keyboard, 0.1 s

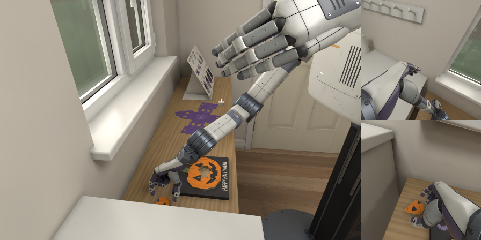R -84 585 507, -15 91 -38, -93 0 36, 43, tips 15 7 124, 15 86 125, 6 44 74, -10 40 66, -21 39 59. L 102 87 353, -48 65 60, 82 8 57, 96, tips 15 12 123, 21 -106 124, 4 -106 125, -13 -107 122, -28 -104 102. Base. Camera 1355, -2 51 86, 100 5 0

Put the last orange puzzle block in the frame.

R> a1 f1 s1 x1
